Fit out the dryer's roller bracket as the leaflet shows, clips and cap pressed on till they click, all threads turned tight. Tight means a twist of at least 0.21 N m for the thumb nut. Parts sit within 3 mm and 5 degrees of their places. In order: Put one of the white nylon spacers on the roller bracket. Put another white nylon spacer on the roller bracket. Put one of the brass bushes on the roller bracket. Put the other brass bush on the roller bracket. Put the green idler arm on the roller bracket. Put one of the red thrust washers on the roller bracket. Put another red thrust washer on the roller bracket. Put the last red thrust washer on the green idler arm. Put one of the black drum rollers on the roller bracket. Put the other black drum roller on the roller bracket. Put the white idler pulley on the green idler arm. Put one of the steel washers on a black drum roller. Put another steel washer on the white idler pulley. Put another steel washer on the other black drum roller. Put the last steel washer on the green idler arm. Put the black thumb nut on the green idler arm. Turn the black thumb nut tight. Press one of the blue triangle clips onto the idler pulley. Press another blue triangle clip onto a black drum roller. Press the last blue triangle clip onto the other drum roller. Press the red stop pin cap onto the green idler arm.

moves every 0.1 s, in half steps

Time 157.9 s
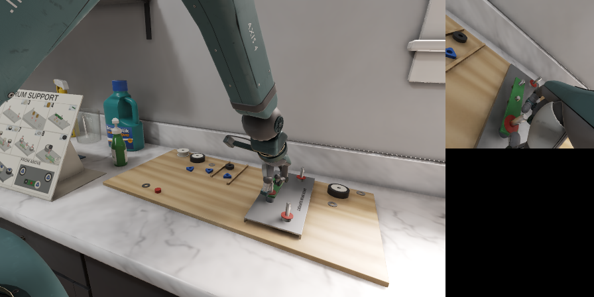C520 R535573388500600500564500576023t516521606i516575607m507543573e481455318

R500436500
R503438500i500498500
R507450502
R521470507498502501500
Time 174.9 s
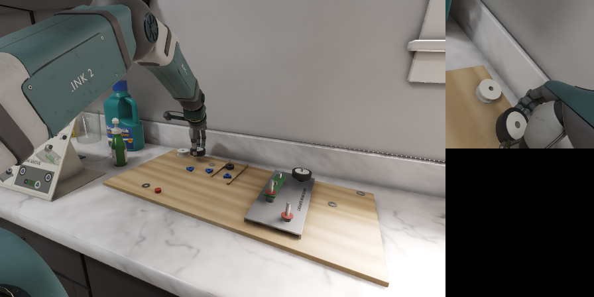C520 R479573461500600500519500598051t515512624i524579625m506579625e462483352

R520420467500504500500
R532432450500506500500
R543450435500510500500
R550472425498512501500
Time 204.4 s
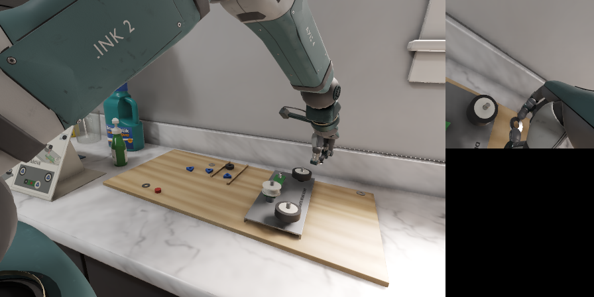C520 R570560408500600500570500571011t517526607i518560608m506545564e497468329

R471510561500490500500
R479524544
R487538528503496500500
R491538515
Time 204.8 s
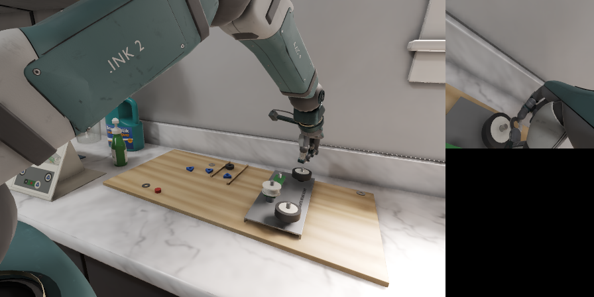C520 R565565418500600500566500575011t517526607i518560608m506545564e497474334

R497526505
R500514500500500500500
hold
hold
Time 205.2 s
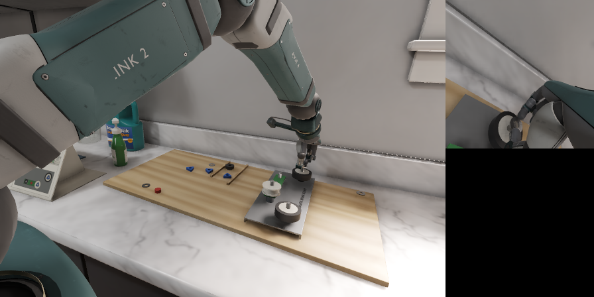C520 R565569419500600500566500575011t517526607i518560608m506545564e497475335

hold
R499502498
R499506498
R499508498
R500506500
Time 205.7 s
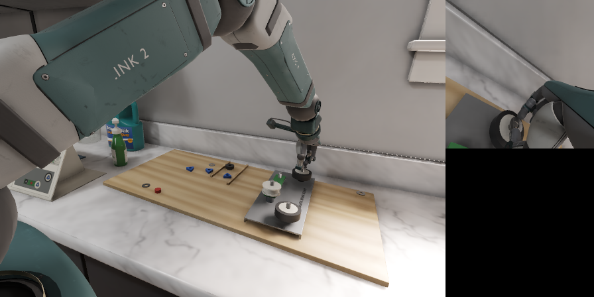C520 R565570418500600500566500575011t517526607i518560608m506545564e497476336

R500504500
hold
hold
hold
R500506500
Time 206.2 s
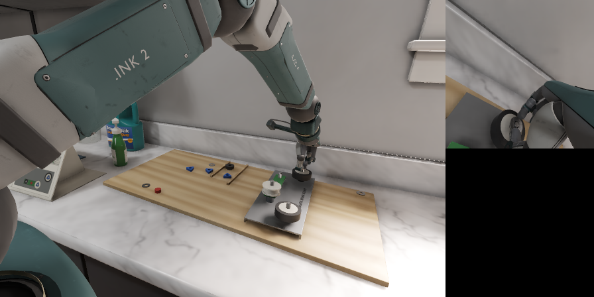C520 R565570418500600500566500575011t517526607i518560608m506545564e497476336

R500512500
R500512500
R500510500
R500506500
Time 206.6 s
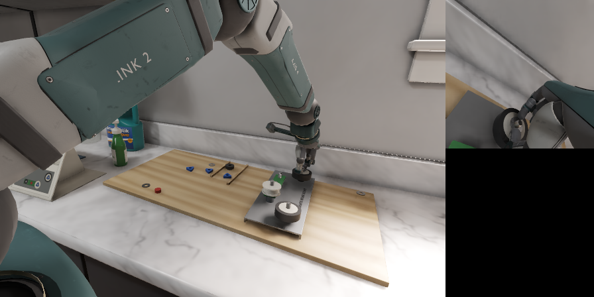C520 R565573418500600500566500575011t517526607i518560608m506545564e498477336

R500502500
hold
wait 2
Rt500501499i501497499
Rt500501500i500499500
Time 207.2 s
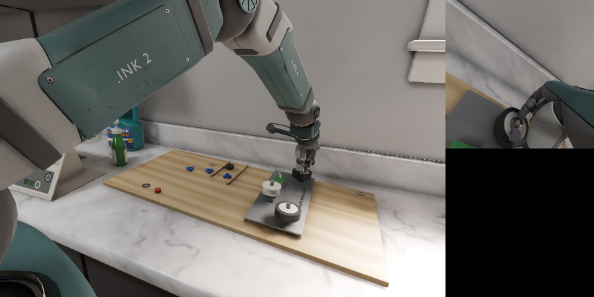C520 R565573418500600500566500575011t517526607i518560608m506545564e498477336

Rt500498500i500502500
Rt499495500i499505500
Rt499493500i498511500m500499503
Rt500499499i499510499m500499505
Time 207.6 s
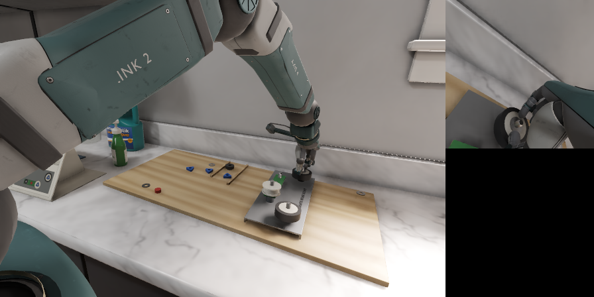C520 R565573418500600500566500575016t517523607i518563608m506545564e498477336

Rt500502499i499507499m500499507
Rm500500506
R500494500i500499500m500500505
R500480500
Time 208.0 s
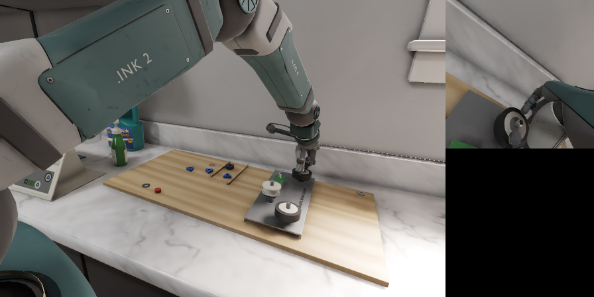C520 R565573418500600500566500575019t516523606i517571607m506544573e498477336

R503464498t500499500i500501500
R512450496500502500500
R527452492500504500500i500501500
R546470487500506500500
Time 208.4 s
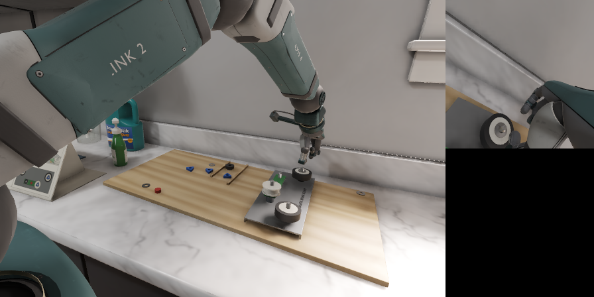C520 R568564417500600500567500574020t516522606i517572607m506544574e497474334

R568488480500510500500
R590496472500514500500
R602500471500514500500
R603502470500514500500
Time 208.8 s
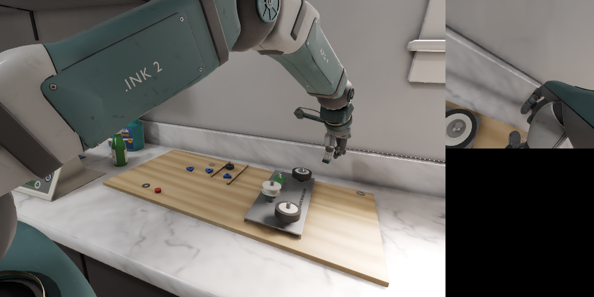C520 R585562412500600500573500568020t516522606i517572607m506544574e505482333

R596512470500512500500
R586528473502510499500
R567550478502508499500
R543566487
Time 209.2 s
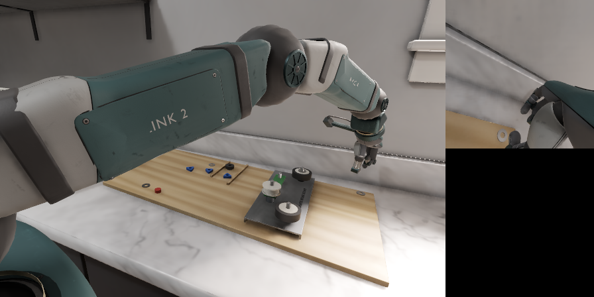C520 R603568407500600500579501562020t516522606i517572607m506544574e515499333

R522564493502502499500
R510548497
R502526499
R500510500500500500500
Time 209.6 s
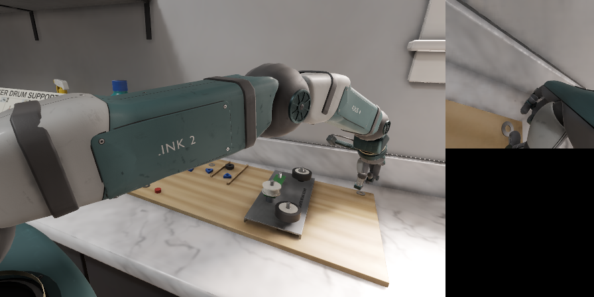C520 R606579406500600500579500561020t516522606i517572607m506544574e517507333

R500500500
hold
hold
R500508500
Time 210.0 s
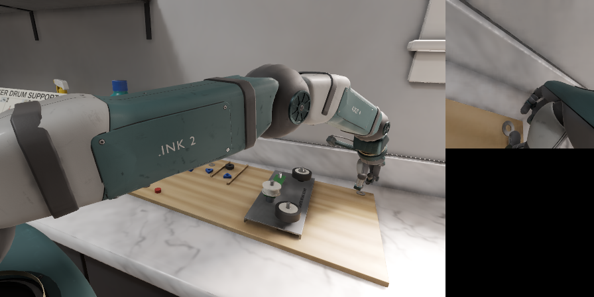C520 R606579406500600500579500561020t516522606i517572607m506544574e517508333

R499516498
R499524498
R499526498
R498522501
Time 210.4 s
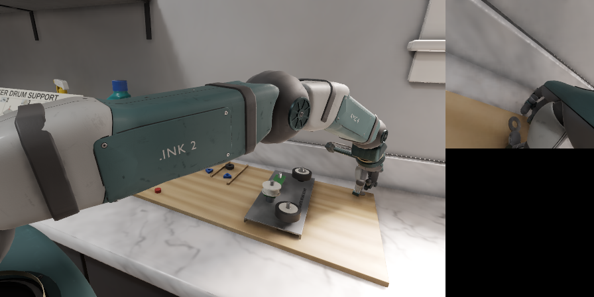C520 R606584406500600500579500561020t516522606i517572607m506544574e517510333

R500514500
R500506500
hold
Rt501505500i500496500
hold
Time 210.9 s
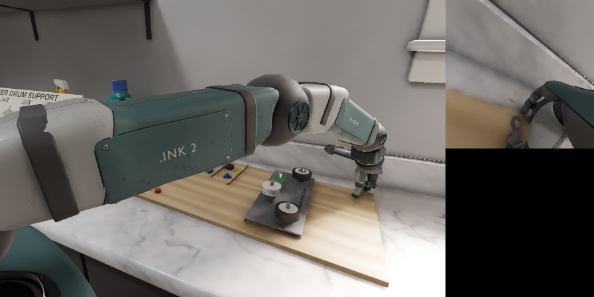C520 R606585406500600500579500561019t517523606i517571607m506544574e517511333

Ri501495500
Ri500495500
Rt500501500
Rt500501500i500496500
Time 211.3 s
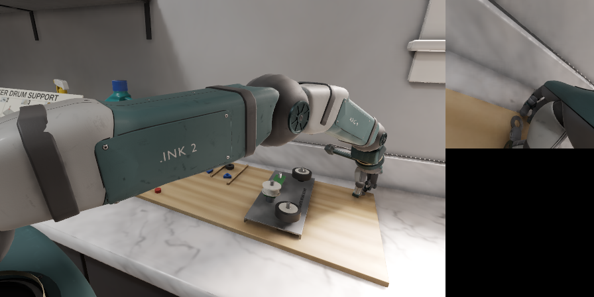C520 R606585406500600500579500561013t517527606i517567607m506544574e517511333

Rt500502500i500496500
Rt500503500i500496500
Rt500503500i500496500
Rt500503500i500496500
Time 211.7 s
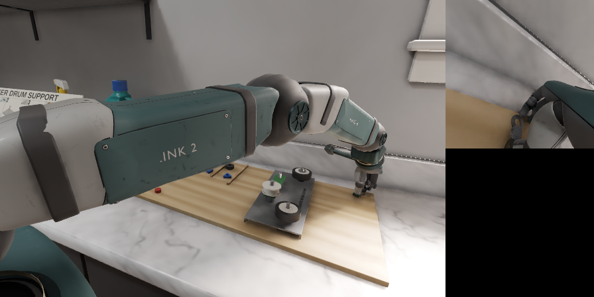C520 R606585406500600500579500561009t517530606i518564607m506544574e517511333

Rt500499500i500499500
Rt500502499i500497499m500500498
Rm500500497
Rt501503499i501496499m500500497
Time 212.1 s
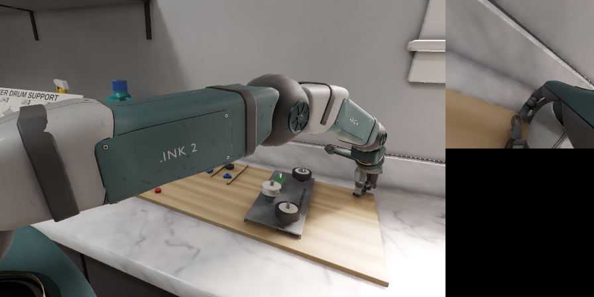C520 R606585406500600500579500561009t517530606i518563607m506544572e517511333

Rm500500497
Rt501503499m500500497
Rm500500497
Rt500504498i500495498m500500497
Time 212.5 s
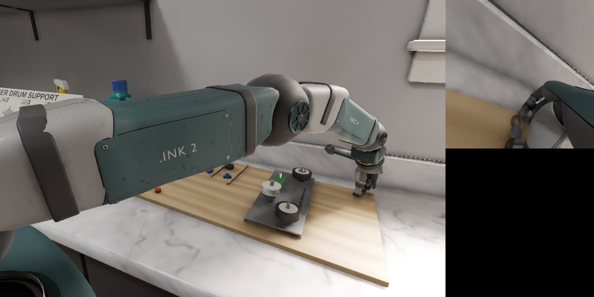C520 R606585406500600500579500561009t517530607i518563608m506544568e517511333

R500494500t501507497i501492497m500500497
R499482498t501509496i501491496m500500497
R499460498t501507497i501492497
R494438499t501505498i501495498m500501498
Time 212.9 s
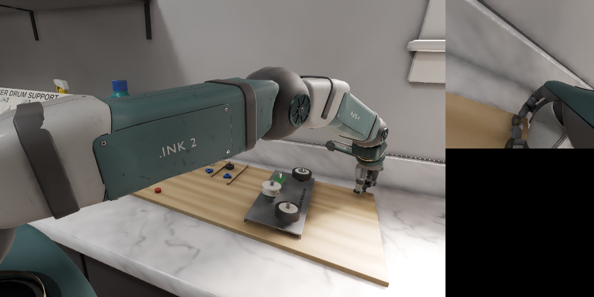C520 R606581406500600500579500561008t517530607i518563608m506544565e517508333

R483422498500498500500t501504498i501496498
R469414493
R449420487500496500500
R430434482500496500500
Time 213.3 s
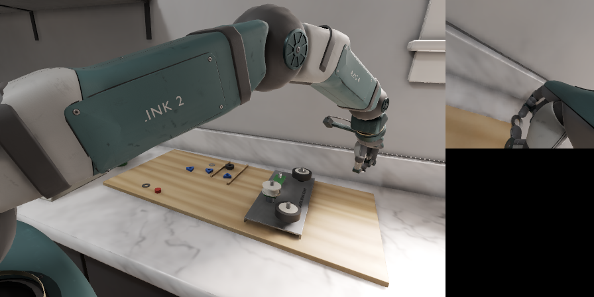C520 R601566405500600500579500562009t518530607i518563608m506545563e512489330

R414456478498494501500
R406476477498494501500t500505498i501494498
R400490477498492501500t500506497i501493497
R396496475498492501500t501507497
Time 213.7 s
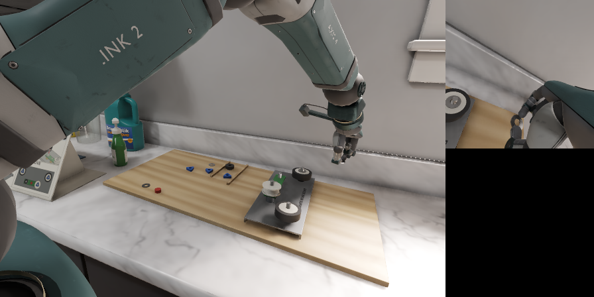C520 R580557399501600500575499566009t517530607i518563608m506545563e500468325

R395500476498492501500t501508497i501492496
R397502476498492501500t501509496i501491495
R397502476498490501500i502491495m500500499
R397502476498490501500
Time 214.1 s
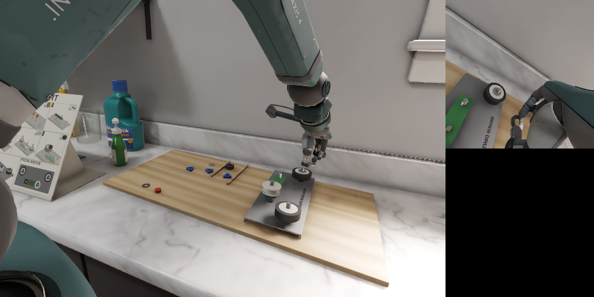C520 R560557394501600500571499570009t517530607i518563608m506545563e488455319

R406500480498490501500
R421502483500492503500
R436508487500494503500
R447516491498494501500t502507496i501492496
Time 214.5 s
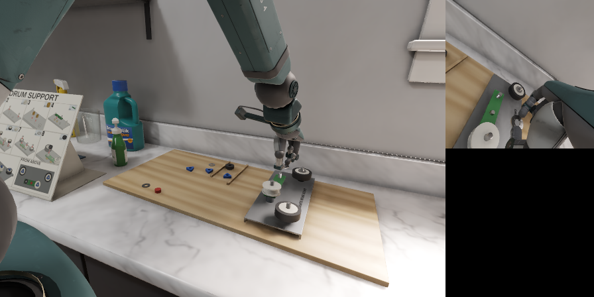C520 R540558389500600500566499575009t517530607i518563608m506545562e479449314

R462530494t501505498i500495498
R480538498500498500500t501504498i500496498
R493534501i501496498m500500501
R496524501
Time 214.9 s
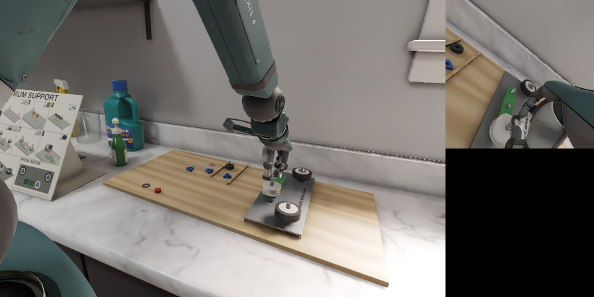C520 R535565388500600500564500577009t517530607i518563608m506545563e479450316

R497510500
hold
hold
R500504500
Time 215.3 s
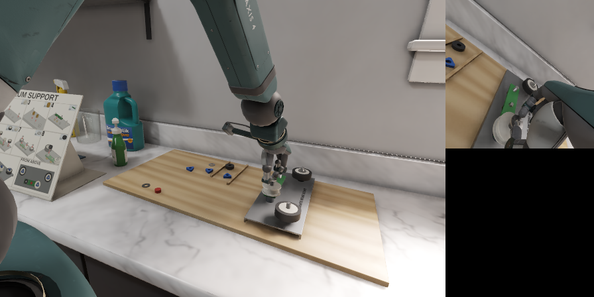C520 R535566388500600500564500577009t517530607i518563608m506545563e479450316

R497508500
R497508500
R499506498
hold
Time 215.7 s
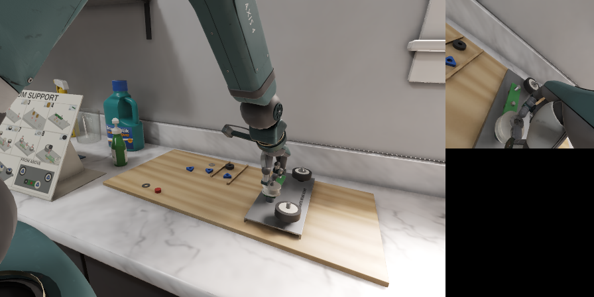C520 R534567388500600500564499577009t517530606i518563607m506545563e480450317

hold
R500502500t501505498i501495498
R501502502i501494498
R500502503t501506497i501493497
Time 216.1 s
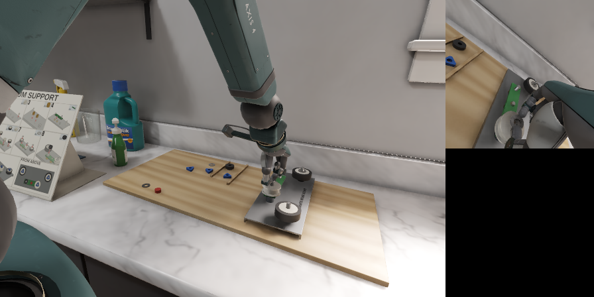C520 R534567388500600500564500577009t517530607i518563607m506545563e480451317

R498502501t501508497i501492497
R496502498t501508496m500500499
R498502497
R499502496
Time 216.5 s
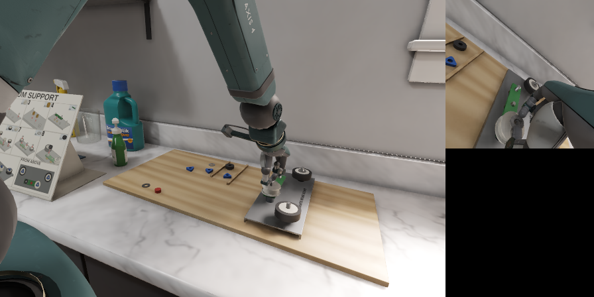C520 R534567388500600501564499577008t517530606i518563608m506545563e480450317

R502502496i501491496
R503502498
R503502500
R501502502
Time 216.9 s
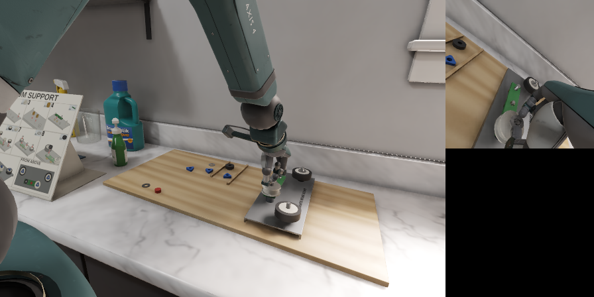C520 R535568388500600500564500577008t517530606i518563608m506545562e480451317

R500500503
hold
R498500501
hold
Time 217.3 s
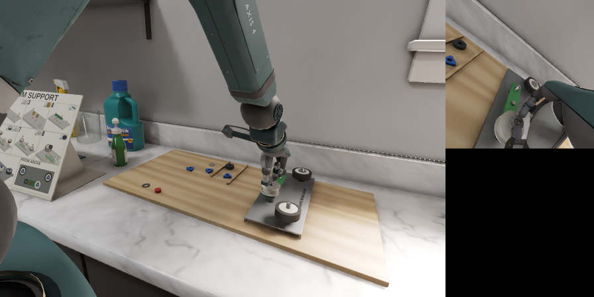C520 R534568388500600500564500577008t517530606i518563608m506545562e480451317

R499500498
hold
hold
R500506500
R500512500
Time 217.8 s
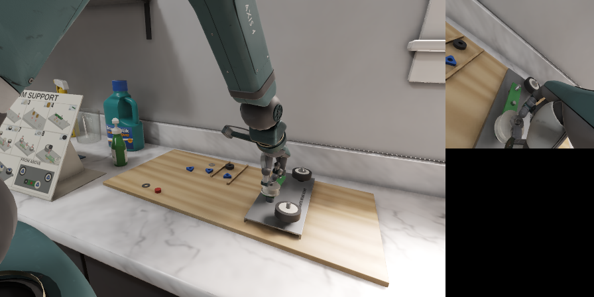C520 R534568388500600500564500577008t517530606i518563608m506545562e480451317

R500512500
R500510500
R500506500
hold
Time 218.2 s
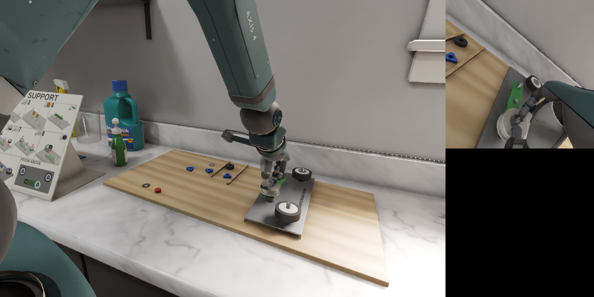C520 R534570388500600500564500577008t518530606i518563608m506545562e481452318

hold
hold
Rt500504498i501495498
Rt500499500i500499500
Rt500498500i500502500
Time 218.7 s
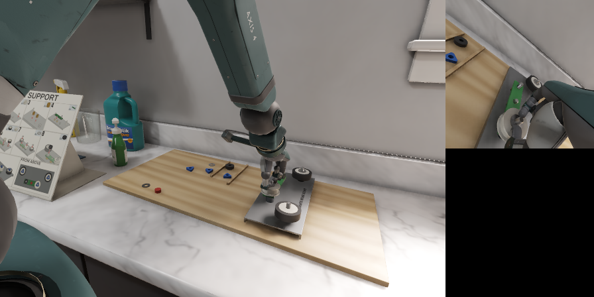C520 R534570388500600500564500577008t518530607i518563608m506545562e481452318

Rt500495501i500505500
Rt499494500i499508500m500499503
Ri499507500m500499507
Ri499505500m500499508
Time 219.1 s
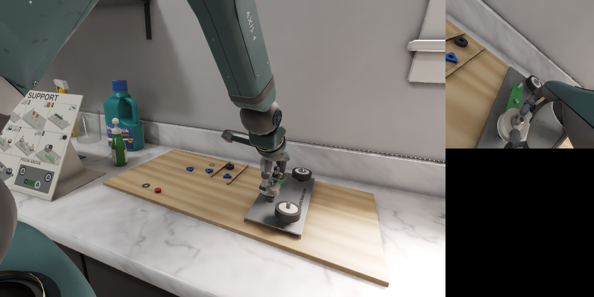C520 R534570388500600500564500577017t517524607i517570608m506544566e481452318

Ri499503500m500500506
R500496500m500500505
R500486500
R497470500t500498500
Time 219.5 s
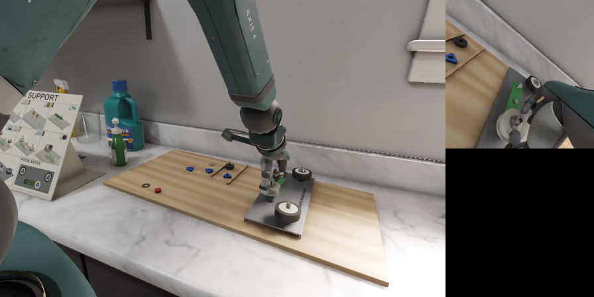C520 R534569388500600500564500577019t517523606i517573608m506543573e480451318

R494454502500498500500m500500501
R482454504500496500500
R466464509500492500500i500499500
R449480512500490500500
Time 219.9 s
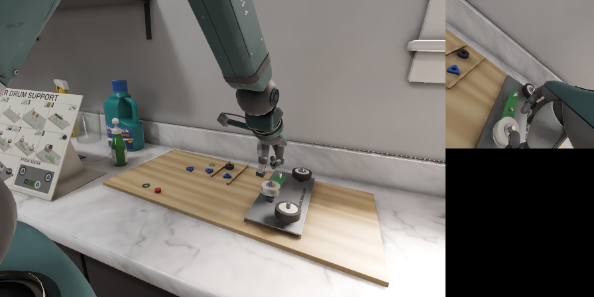C520 R530560389500600500562499579021t517522606i517572608m506543574e475447313

R432492517498486501500
R418498521498482501500
R402502524500480500500
R393500528501478502500
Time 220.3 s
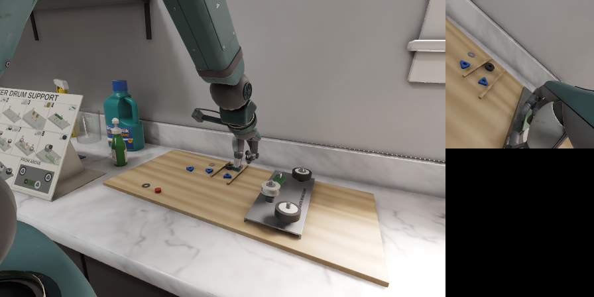C520 R513559393500600500551500586021t517522606i517572607m506543574e469445312

R390500528500476500500
R387500528500474500500
R387500528501474502500
R385500529500476503500
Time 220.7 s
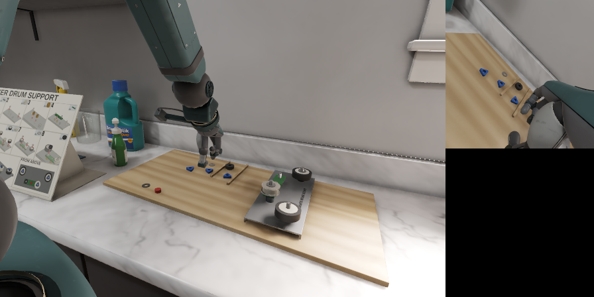C520 R490559398501600500535500594021t517522606i517572607m506543574e462443312

R387500530500474503500
R387500530500474500500
R390500528501476502500
R395504524501478502500
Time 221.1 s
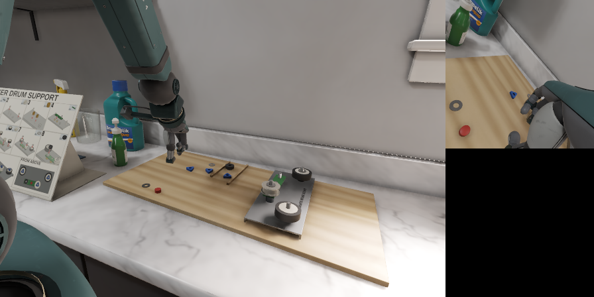C520 R468559404500600500516500599021t517522606i517572607m506543574e456444314

R403512523500478500500
R415530521500482500500
R428550518501486502500
R449564512501490502500
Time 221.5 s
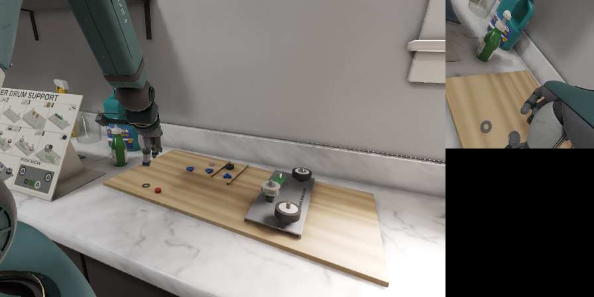C520 R450566408500600500503500600021t517522606i517572607m506543574e451447321

R469568506500494500500
R487556503
R496540501
R497522500
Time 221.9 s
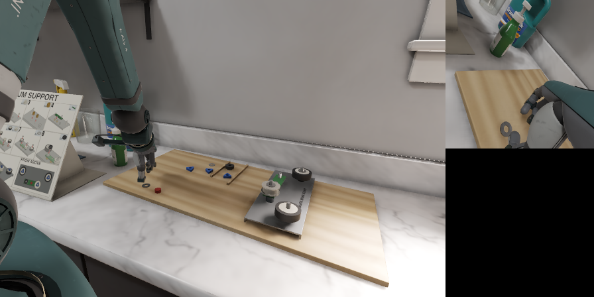C520 R446577410500600500500500600021t517522606i517572607m506543574e450452331

R499508498
R499500498500500500500
hold
R500500500
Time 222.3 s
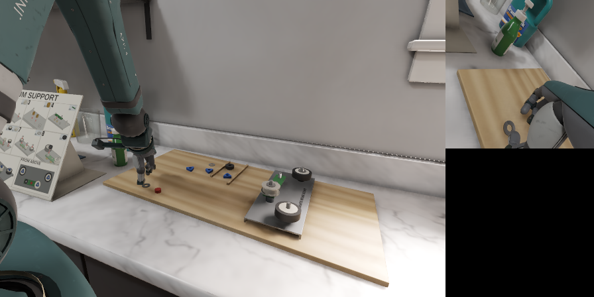C520 R446579409500600500500500600021t517522606i517572607m506543574e450453331

R503504500
R503512500
R500520500
R500526500
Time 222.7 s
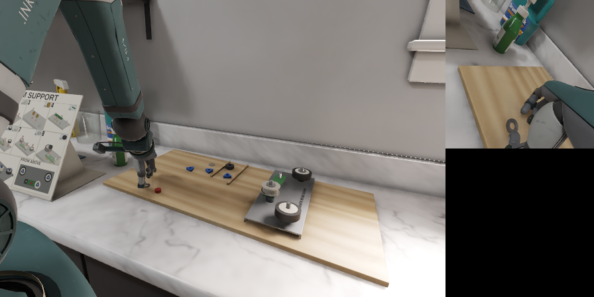C520 R446582409500600500500500600021t517522606i517572607m506543574e450454333

R500524500
R502518499
R500508500
R500504500
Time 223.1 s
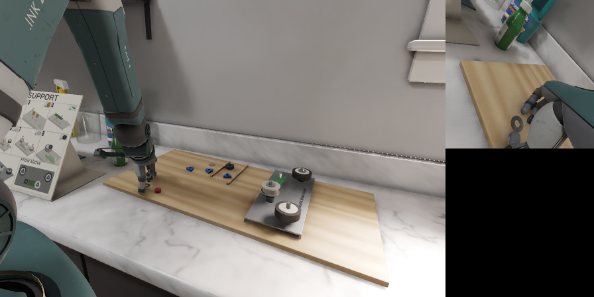C520 R446585410500600500500500600020t517522606i517571607m506543574e450456336

Rt500505500i500496501
hold
Ri501495501
Rt501502500i501495500
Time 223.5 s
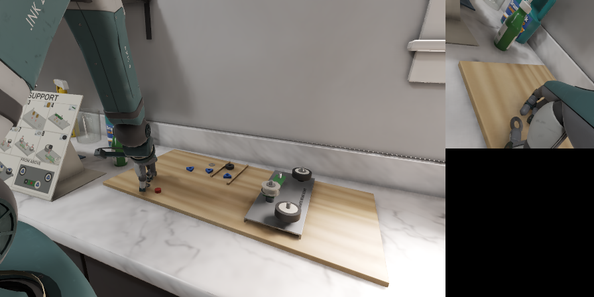C520 R446585410500600500500500600014t517526606i517568608m506543574e450456336

Rt501502500i501495500
Ri500495500
Rt500503500i500495500
Rt500503500i500495500
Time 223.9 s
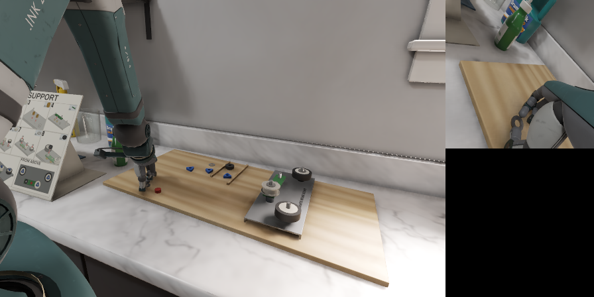C520 R446585410500600500500500600009t517528606i518563607m506543574e450456336

Rt500504500i500495500
Rt500500499i500499500
Rt500502498i500497498m500500498
Rm500500497
Rt501503499i501496499m500500497
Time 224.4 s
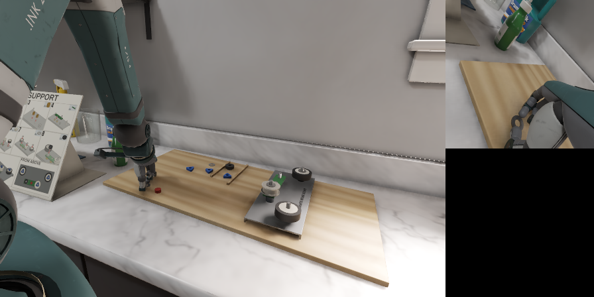C520 R446585410500600500500500600009t517529606i518563607m506543573e450456336

Rm500500497
Rt500503499m500500497
Rm500500497
hold
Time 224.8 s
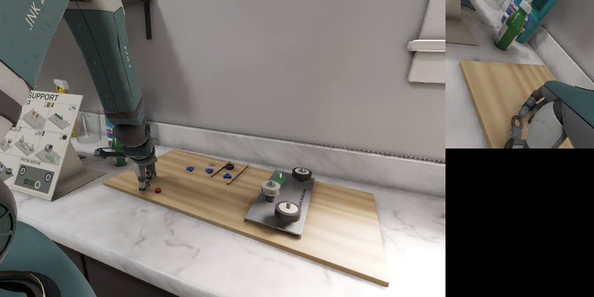C520 R446585410500600500500500600009t518529607i518563608m506543568e450456336

R502502499i500495498m500500497
R502494499t500506497i501492497
R502482499t501508496i502491496m500500497
R503458498t501509496i502490496m500501498
